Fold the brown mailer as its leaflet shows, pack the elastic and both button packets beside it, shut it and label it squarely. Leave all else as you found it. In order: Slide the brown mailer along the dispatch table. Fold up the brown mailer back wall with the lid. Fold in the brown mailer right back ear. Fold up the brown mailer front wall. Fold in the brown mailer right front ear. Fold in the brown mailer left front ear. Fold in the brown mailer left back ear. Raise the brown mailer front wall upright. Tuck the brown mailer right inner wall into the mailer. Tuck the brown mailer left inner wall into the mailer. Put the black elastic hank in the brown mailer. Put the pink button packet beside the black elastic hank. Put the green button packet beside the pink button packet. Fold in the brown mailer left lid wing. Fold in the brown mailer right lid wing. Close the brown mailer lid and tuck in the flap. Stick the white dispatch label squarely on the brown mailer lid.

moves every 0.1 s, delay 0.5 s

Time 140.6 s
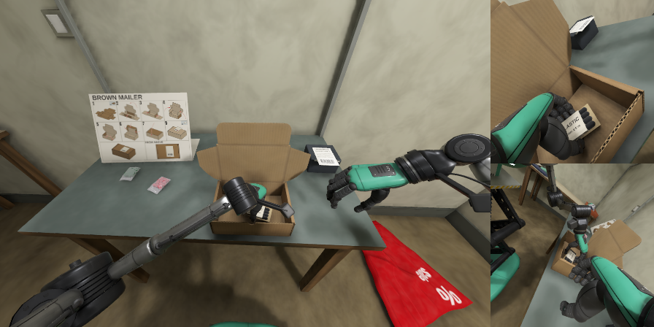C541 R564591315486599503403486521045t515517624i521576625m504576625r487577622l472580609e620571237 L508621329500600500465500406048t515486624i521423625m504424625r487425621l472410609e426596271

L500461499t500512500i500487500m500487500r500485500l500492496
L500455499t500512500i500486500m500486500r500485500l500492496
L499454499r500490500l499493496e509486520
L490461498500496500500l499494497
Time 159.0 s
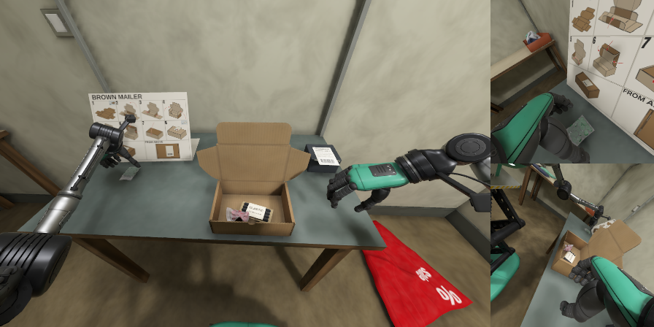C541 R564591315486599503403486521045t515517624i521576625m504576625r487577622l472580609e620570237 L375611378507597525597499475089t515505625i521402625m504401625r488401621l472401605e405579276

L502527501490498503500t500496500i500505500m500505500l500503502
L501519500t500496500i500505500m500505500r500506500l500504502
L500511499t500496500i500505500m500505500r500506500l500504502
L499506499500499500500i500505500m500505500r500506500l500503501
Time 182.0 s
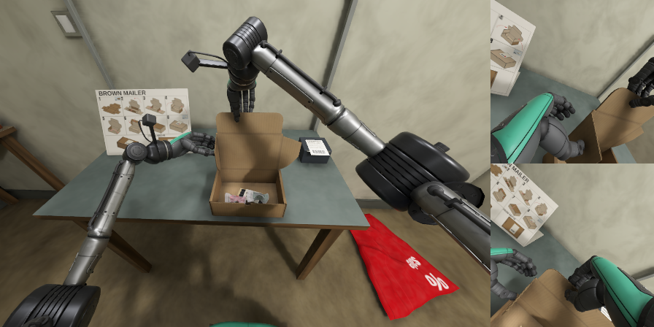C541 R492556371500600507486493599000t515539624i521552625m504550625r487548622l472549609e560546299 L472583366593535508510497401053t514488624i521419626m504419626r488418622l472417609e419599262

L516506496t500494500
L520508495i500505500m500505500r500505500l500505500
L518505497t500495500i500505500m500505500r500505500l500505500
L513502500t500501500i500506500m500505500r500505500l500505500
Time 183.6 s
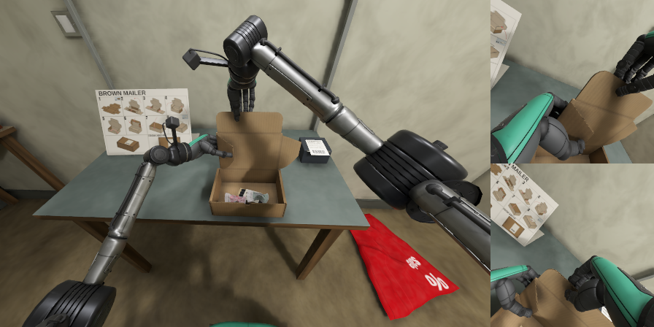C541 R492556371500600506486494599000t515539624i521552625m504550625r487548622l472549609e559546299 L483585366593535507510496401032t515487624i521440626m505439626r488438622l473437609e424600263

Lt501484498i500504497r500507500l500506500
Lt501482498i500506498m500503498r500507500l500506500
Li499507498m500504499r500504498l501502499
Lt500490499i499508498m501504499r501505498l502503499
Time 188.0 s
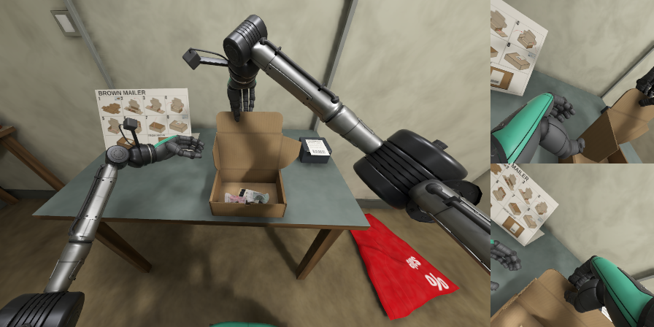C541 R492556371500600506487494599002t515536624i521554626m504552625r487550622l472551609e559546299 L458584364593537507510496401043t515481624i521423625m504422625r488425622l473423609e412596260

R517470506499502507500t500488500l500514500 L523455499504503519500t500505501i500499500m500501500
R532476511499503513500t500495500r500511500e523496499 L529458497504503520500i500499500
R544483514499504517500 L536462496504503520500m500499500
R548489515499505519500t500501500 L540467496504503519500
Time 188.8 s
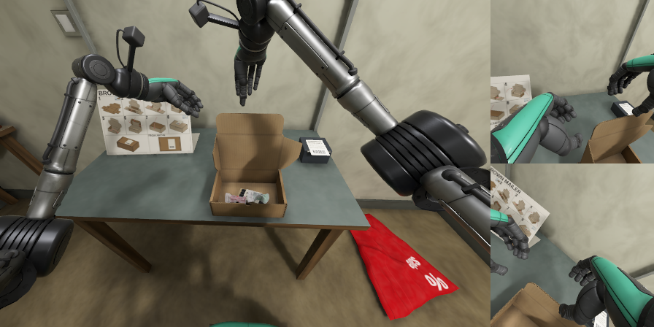C541 R500540374488599505490494599054t515512624i521581626m504580625r488579622l472583610e565540299 L466547367563578507499510400034t515478624i521429625m504429625r488428622l473426609e409569286

R546521513500504519500 L549500500504502519500
R544526512500504519500 L548507503504502519500
R540531510500503519500 L546516505503502519500e537480508
R537535507500503519500 L541520507503502518500e530477505
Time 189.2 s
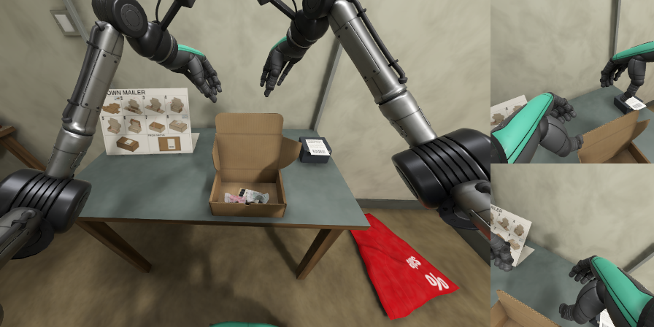C541 R519539381462592506499494600053t515513624i521581626m504581625r488581622l472583610e577548295 L482538366540591509492513401035t515478624i521429625m504428625r488428622l473426609e420555297

R533539504500504519500 L525515506502501512500e516483502
R529543501500504519500
R522545497500503519500
R516547494500502519500e503533475
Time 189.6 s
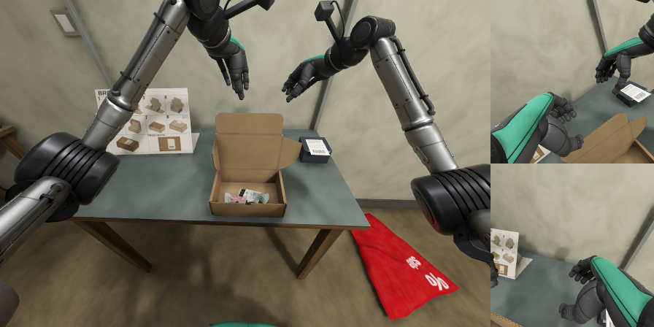C541 R536547386439579507506495600053t515513624i521581626m504581625r488581622l472583610e586560289 L501539367513598512485514402035t515478624i521428625m504428625r488428622l473426609e436545303

R510550489500502519500
R506549487500503518500
R502532490500502512500 L501500499
hold
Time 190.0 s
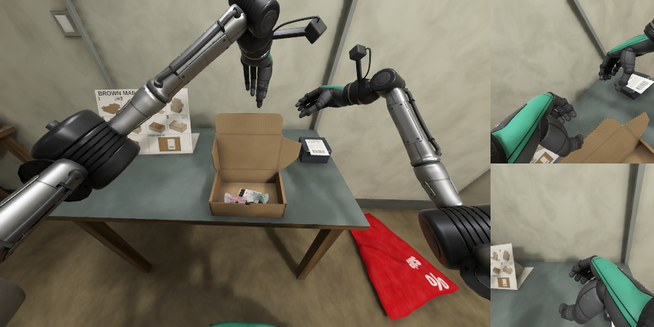C541 R549563388420559511512497599053t515513624i521581626m504581625r488581622l472583610e590574280 L510544369499599514482513403035t515478624i521428625m504428625r488428622l473426609e440540303

hold
R499500500
hold
L500500500
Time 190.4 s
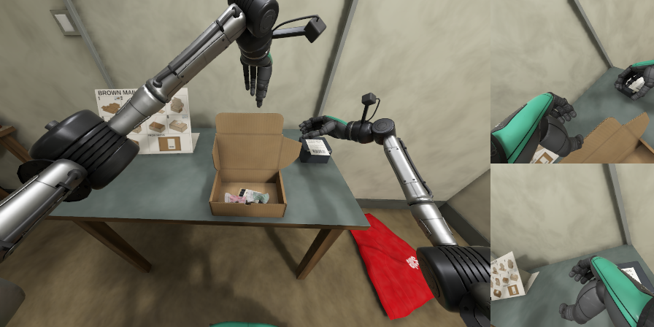C541 R553583384408537514516501599053t515513624i521581626m504581625r488581622l472583610e589587270 L510544369500599514482514403035t515478624i521428625m504428625r488428622l473426609e440540303

hold
L500500499
hold
hold
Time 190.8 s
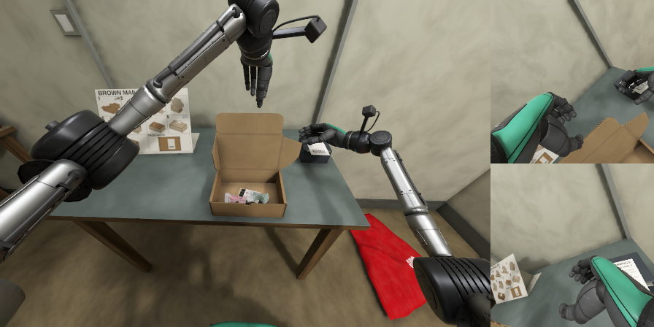C541 R553583384408535514516501599053t515513624i521581626m504581625r488581622l472583610e589587270 L510544369500599514482514403035t515478624i521428625m504428625r488428622l473426609e440540303

hold
L501507495500501500500t500495500i500504500m500505500r500505500l500505500
L501515491
L500520492t500495500i500504500m500505500r500506500l500505500
L500520496t500496500i500504500m500505500r500506500l500505500
L500520499499500500500t500496500i500504500m500505500r500506500l500505500
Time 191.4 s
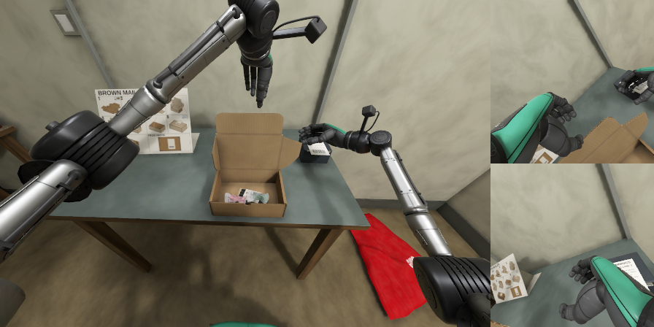C541 R553583384408535514516501599053t515513624i521581626m504581625r488581622l472583610e589587270 L510544369500599514482514403035t515478624i521428625m504428625r488428622l473426609e440541303

L500517500t500496500i500504500m500505500r500506500l500505500
L500510500t500496500i500504500m500505500r500506500l500505500
Lt500496500i500504500m500505500r500506500l500505500
Lt499496500i500505500m500505500r500506500l500505500
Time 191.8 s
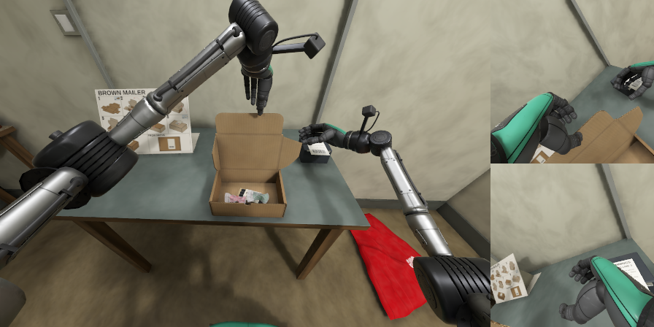C541 R553583384408535514516501599053t515513624i521581626m504581625r488581622l472583610e589587270 L510551366500599514481514403024t515473624i521433625m504435625r488435622l473432609e438546303

Lt499496500i500505500m500505500r500506500l500505500
Lt500495500i500505500m500505500r500505500l500505500
Lt500495500i500505500m500505500l500505500
Lt500495500i500505500m500504500l500504500
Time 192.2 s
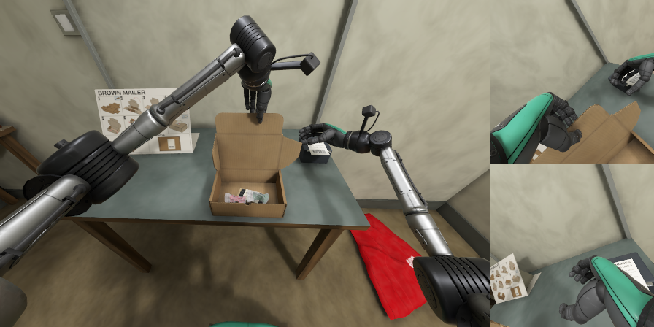C541 R553583384408535514516501599053t515513624i521581626m504581625r488581622l472583610e589587270 L510556366500599513481513403013t516468624i521439625m504441625r488442622l473439609e437548302

Lt500498500i500504500m500501500l500503500
Lt501492497i500503498m500502498r500503500l500504500
Lt502484494i499506497m500503498
R499499499 L500501500t502479491i499509495m500505497
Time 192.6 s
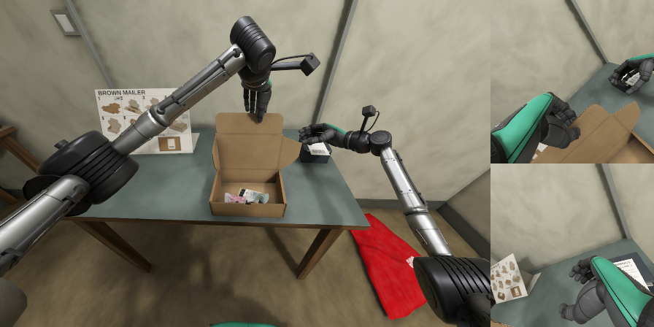C541 R553583384408535514516501599053t515513624i521581626m504581625r488581622l472583610e589587270 L510556366500599513481513403002t515463625i521445626m504447626r488449622l473445609e437548302

R498498497502500500500 L500503502499500500500t502481492r500504498
R495498494503501500500 L500506503i500510496m501506497r501505497l500501500
R484499494503501500500 L500508502499500500500
R474499496 L500511501
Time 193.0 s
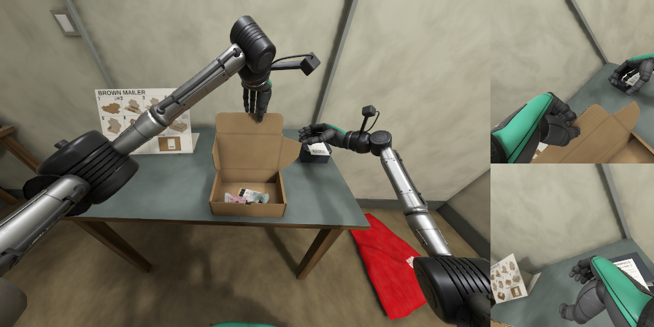C541 R553583384408535514516501599053t515513624i521581626m504581625r488581622l472583610e589587270 L510556366500599513481513403000t515461624i521446625m504448625r488450623l473449609e437548302

R477500493 L500512501r500503498
R489500488 L500512501
R498501484
R501500482
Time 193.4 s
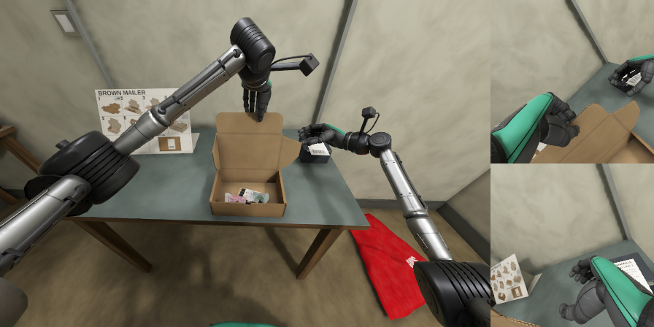C541 R550583382408535516517498599053t515513624i521581626m504581625r488581622l472583610e588589268 L510557367500599513481512403000t515460624i521446625m504449625r488451622l473450609e437549303

R500500481
R497500480
R493500482
R489500485t500497501
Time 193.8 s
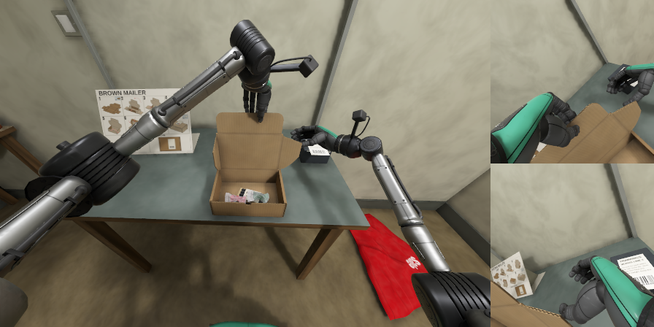C541 R544583377408535517517498599052t515514624i521581626m504581625r488581622l472583610e589592264 L510557367501599513481513403000t515460624i521446625m504449625r487451621l473450609e437549303

R486500487499499500500t500495501
R484500490498499500500t500494501 L500511502
R481500495496500500500t500492500 L500510505497499500500
R479500499495500501500t501492500 L500509508495499500500
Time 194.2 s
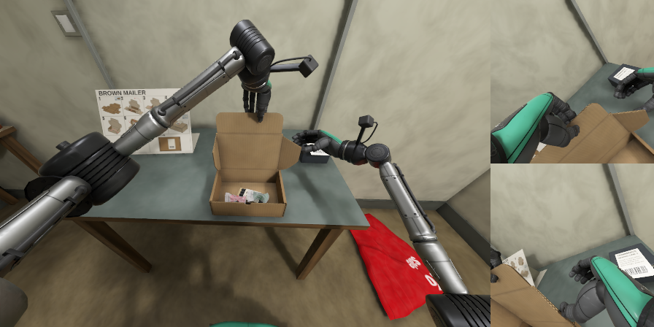C541 R543582369408535517517497599049t515516624i521581626m504581625r488581622l472583610e591595257 L510557367501599513481513403000t515460624i521446625m504449625r487451621l472450609e437549303

R478501502496500501500t501493500 L501508509494500501500
R480500503498500500500t502495500 L500507509495500501500
R487500502499500500500
R495500501 L500506502
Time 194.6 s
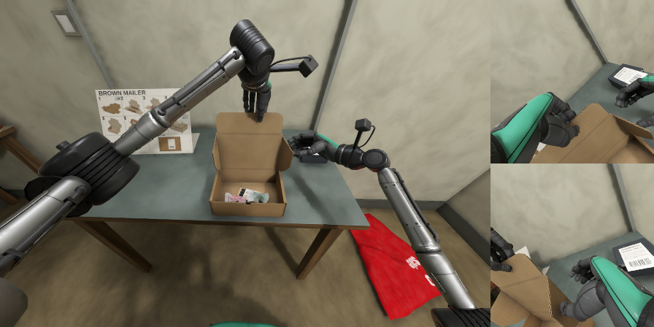C541 R537582365408535516517500599050t514515625i521581626m504581625r488581622l472583610e591596254 L510557368501599512481512403000t515460624i521446625m504449625r487451621l472450609e438549303

Rt501500500 L500506501
Rt501501500
R498501500t501502500i500497500m500497500r500497500l501498500
R489504498t500505500i500495500m500495500r500495500l501496500
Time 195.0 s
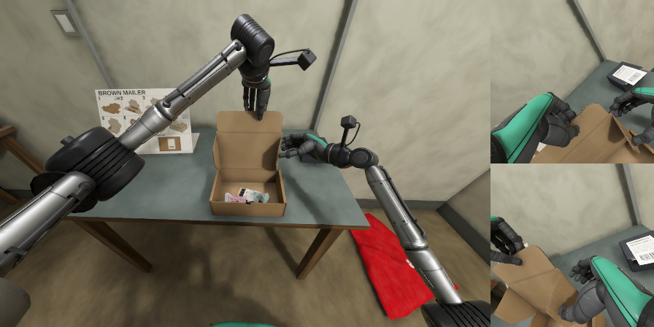C541 R529582364407535514516504599057t515509625i521581626m504581625r488581622l472583610e589596256 L510557370500600506481506402000t515460624i522446625m504449625r487451621l472450609e441547303

R481507497t500505500i500495500m500495500r500495500
R481506498t500505500i500494500m500495500r500495500l500497500
R486503500t500505500i500494500m500495500r500495500l500497500
R489501501t500499500i500494500m500495500r500495500l500497500
